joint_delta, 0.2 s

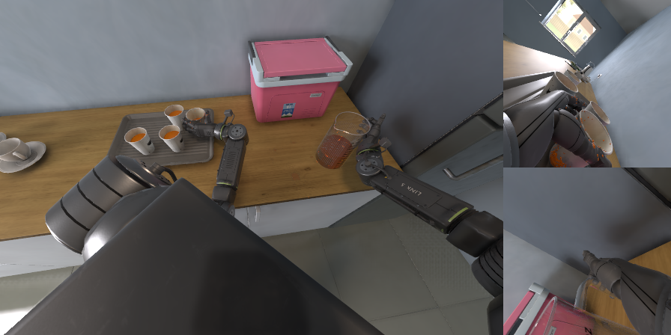R joints 73 20 -106 74 -42 -42 -128, 691 17 139, 50 85 13, 86 -48 -17, 0, tips 54 80 67, 19 68 89, 4 70 93, -11 66 89, -26 58 77. L joints 12 -2 25 93 88 80 -14, 397 535 86, 37 93 -4, 93 -37 1, 81, tips 13 11 103, 18 -89 104, 3 -90 105, -10 -90 102, -23 -88 86. Torso joints 733. Camera 109 43 540, 43 32 -84, 60 -80 0

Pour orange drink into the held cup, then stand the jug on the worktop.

R501498500498499502499500t499501500i500500499m500500500r500500500l500500500 L502500499499499500498500t500501500i500500500m501500500r500500500l500500500
